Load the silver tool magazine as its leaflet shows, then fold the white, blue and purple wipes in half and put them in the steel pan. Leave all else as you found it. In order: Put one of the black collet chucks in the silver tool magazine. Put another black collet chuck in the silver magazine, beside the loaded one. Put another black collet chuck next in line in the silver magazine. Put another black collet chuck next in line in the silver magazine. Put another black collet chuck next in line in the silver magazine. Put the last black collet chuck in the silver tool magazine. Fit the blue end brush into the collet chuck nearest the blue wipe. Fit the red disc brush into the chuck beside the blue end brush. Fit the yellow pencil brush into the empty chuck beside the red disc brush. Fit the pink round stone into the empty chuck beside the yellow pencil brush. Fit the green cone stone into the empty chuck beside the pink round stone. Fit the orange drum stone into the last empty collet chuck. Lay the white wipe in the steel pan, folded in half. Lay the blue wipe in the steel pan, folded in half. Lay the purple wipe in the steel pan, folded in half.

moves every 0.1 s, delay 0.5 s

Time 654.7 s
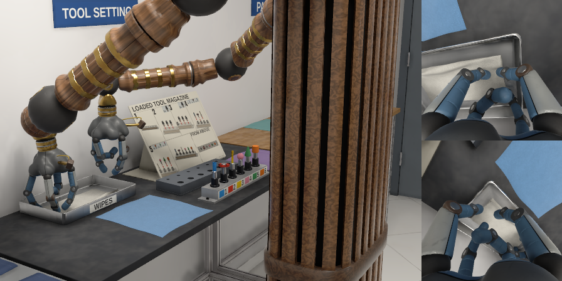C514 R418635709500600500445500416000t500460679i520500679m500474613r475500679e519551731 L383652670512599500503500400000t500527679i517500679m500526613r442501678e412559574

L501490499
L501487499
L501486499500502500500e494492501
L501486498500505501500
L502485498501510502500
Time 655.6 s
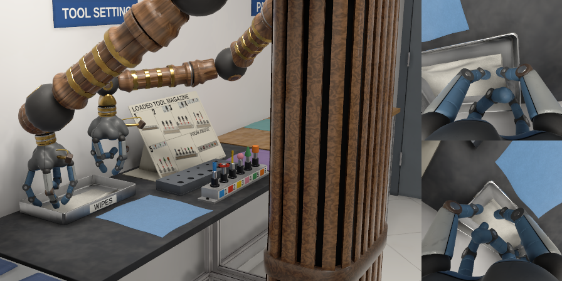C514 R418635709500600500445500416000t500460679i520500679m500474613r475500679e519552731 L383646670512599500501500400000t500527679i517500679m500526613r440500679e410557572

L509489494500517503500
L508490494500515503500e494492496
L507491495500513503500
L506492496500511502500
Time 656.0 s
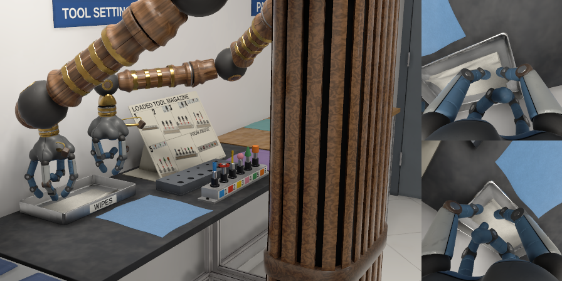C514 R418635709500600500445500416000t500460679i520500679m500474613r475500679e519552731 L385640669507600500478501402000t500527679i517500679m500526613r440500679e407555568

L506494496500509501500
L504496497500505500500
hold
hold
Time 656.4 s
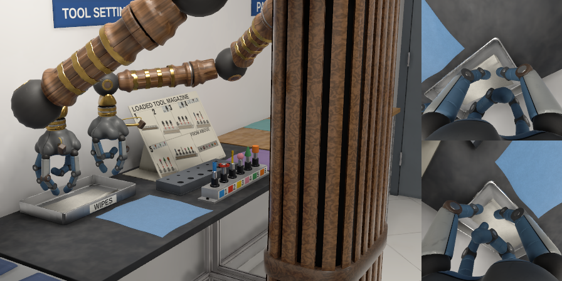C514 R418635709500600500445500416000t500460679i520500679m500474613r475500679e519552731 L388636667502600500457501410000t500527679i517500679m500526613r440500679e406554565

hold
Lt500512500i507500500r506500502
hold
Li507500500r506500502
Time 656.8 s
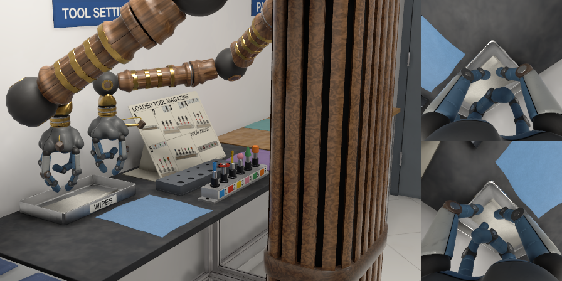C514 R418635709500600500445500416000t500460679i520500679m500474613r475500679e519552731 L390633666500600500446500416000t500527679i517500679m500526613r440500679e404552563

Lr506500502
Lr507500502
Lr507500502
Lr508500501
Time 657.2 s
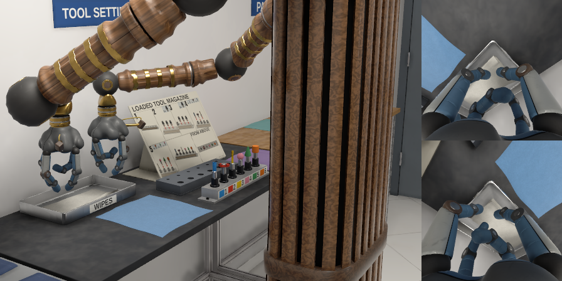C514 R418635709500600500445500416000t500460679i520500679m500474613r475500679e519552731 L390634666500600500446500416000t500534679i520500678m500526613r442500680e404552563

Lr510500499
Lr511500498
Lr511500498
Lr510500498
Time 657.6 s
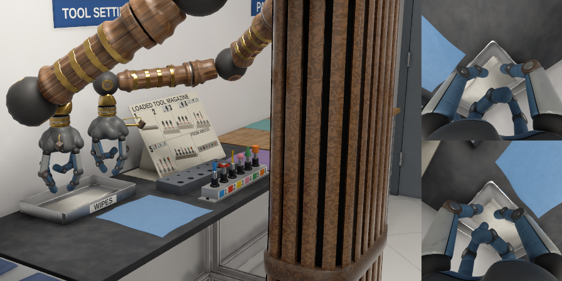C514 R418635709500600500445500416000t500460679i520500679m500474613r475500679e519552731 L390634666500600500446500416000t500539679i524500679m500526613r449500682e404552563

Lr510500498
Ri505500500 Lr510500498
hold
hold
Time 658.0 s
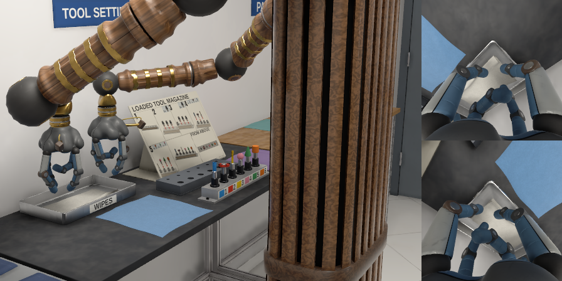C514 R418635709500600500445500416000t500460679i520500679m500474613r475500679e519552731 L390634666500600500446500416000t500539679i525500679m500526613r459500682e404552563

hold
hold
hold
hold
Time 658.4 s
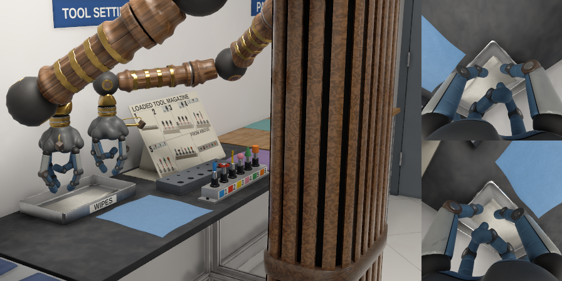C514 R418635709500600500445500416000t500460679i522500679m500474613r475500679e519552731 L390634666500600500446500416000t500539679i525500679m500526613r473500679e404552563

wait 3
R506499497 L505499498
R511499496 L510499496
R516499494 L516499495501501501500
R521499493 L520500494
R525499492 L525500492
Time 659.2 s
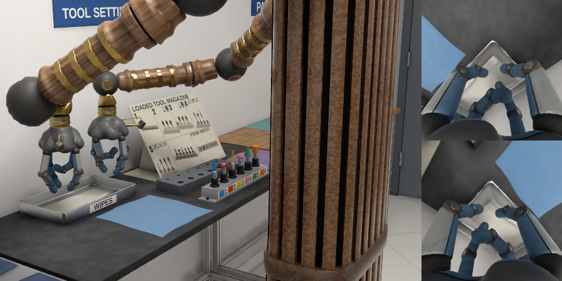C514 R418635709500600500445500416000t500460679i525500679m500474613r475500679e519552731 L390634666500600500446500416000t500539679i525500679m500526613r475500679e404552563

R528499491500501500500e521505505 L527500491
R531500489e523505505 L530501490500501500500
R533500489500500500500e525507504 L532501489
R535500488500500500500e527507503 L534501489e505507493
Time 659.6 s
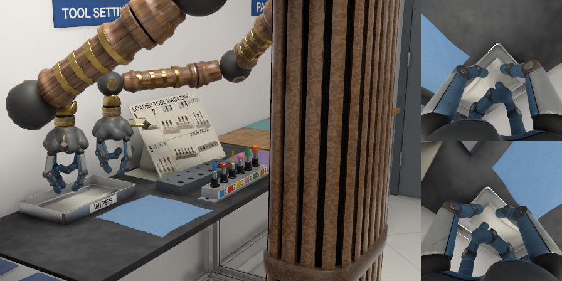C514 R423635707500600500445500416000t500460679i525500679m500474613r475500679e523553732 L395634664500600500445500416000t500539679i525500679m500526613r475500679e405554561

R537500488 L535501489500501500500
R537501489500501499500 L535503488
R536503488 L535506488
R534506488500501500500 L532507489500501500500
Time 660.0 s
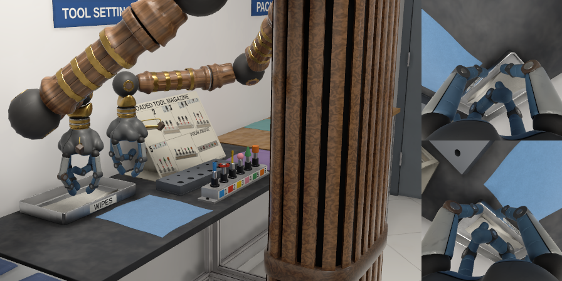C514 R437635702499600500445500417000t500460679i525500679m500474613r475500679e537557735 L409634660499600501444500417000t500539679i525500679m500526613r475500679e408559554

R533509489 L531509490
R530511490 L528510490
R527511491 L526511491e506507498
R523510492 L522510492500501500500e505505498
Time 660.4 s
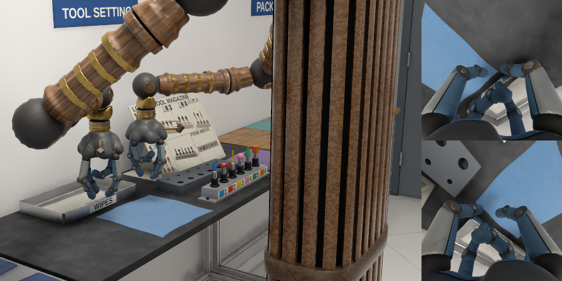C514 R453635697499600501444500417000t500460679i525500679m500474613r475500679e551560735 L424636655498600501444500417000t500539679i525500679m500526613r476500679e412564550

R520508493 L519508493
R516506494 L515506494
R512505495501501500500 L512505495
R506502497 L506502497
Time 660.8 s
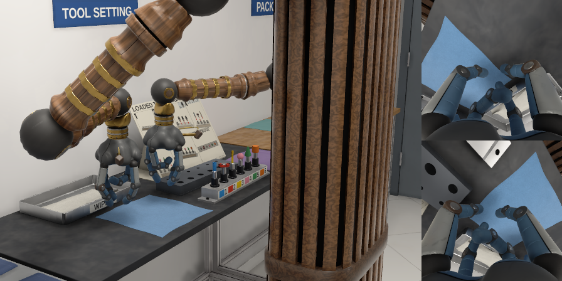C514 R465639693498600501443499418000t500460679i525500679m500474613r475500679e561562734 L435640651498600502443500418000t500539679i525500679m500526613r476500679e415568548

hold
hold
hold
R500502499 L500501499
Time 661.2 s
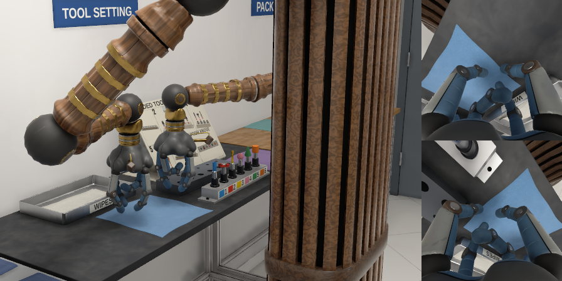C514 R473643690498600501443500418000t500460679i525500679m500474613r475500679e569563733 L443643648498600502442500418000t500539679i525500679m500526613r476500679e418571547

R501504499 L500504499
R501507498 L501508499
R500510499 L501510499
R499512499 L500511498
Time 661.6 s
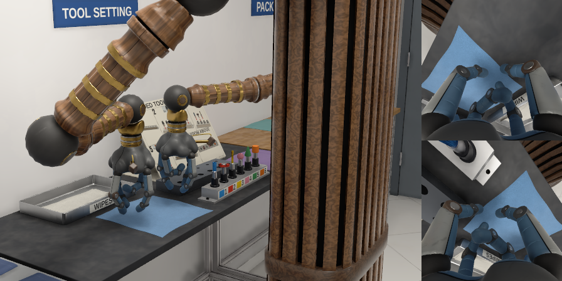C514 R473644690498600501442500418000t500460679i525500679m500474613r475500679e569563732 L443644648498600502442500418000t500539679i525500679m500526613r476500679e418571547

R500512499 L499512498
R500512498 L500512499
R500510499 L501511499
R500508499 L501508499
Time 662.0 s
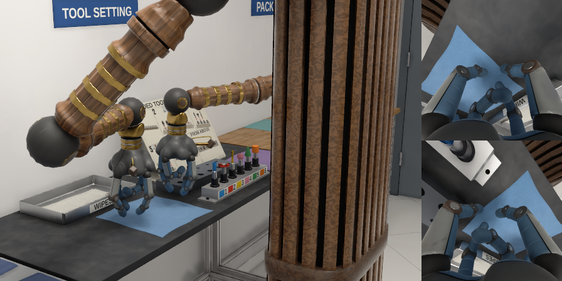C514 R473647690498600501442500418000t500460679i525500679m500474613r475500679e569564732 L444647648498600501442500418000t500539679i525500679m500526613r476500679e419572547

R500505499 L500505499
L500502499
hold
hold
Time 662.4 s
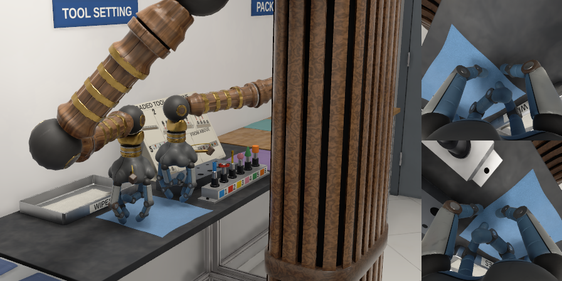C514 R473652690498600501442500418000t500460679i525500679m500474613r475500679e568566730 L443652648499600501442500418000t500539679i525500679m500526613r476500679e420573546

R501500499
L500500499
hold
hold
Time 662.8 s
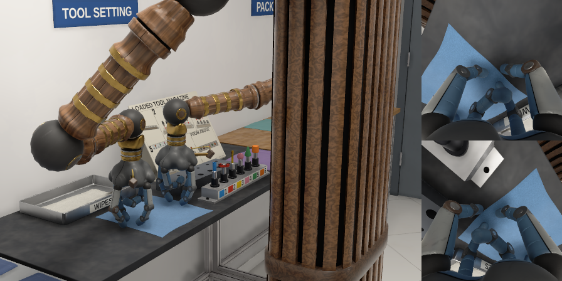C514 R473654690498600501442500418000t500460679i525500679m500474613r475500679e568566730 L443654648498600501442500418000t500539679i525500679m500526613r476500679e420573546

hold
R500500499
L501500499
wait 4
R501500499 L500500499
hold
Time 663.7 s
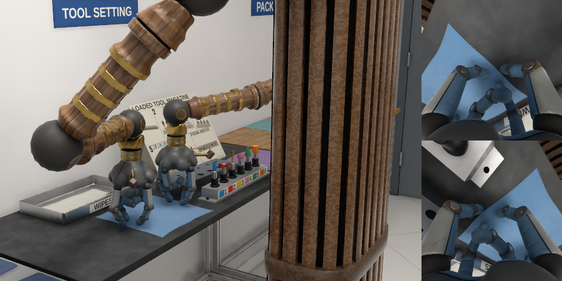C514 R473654690498600501442500418000t500460679i525500679m500474613r475500679e568566730 L443654648498600502442500418000t500539679i525500679m500526613r476500679e421573546

hold
hold
hold
R500500499
hold
hold
L500500499
hold
L501500499
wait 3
L500500499
hold
hold
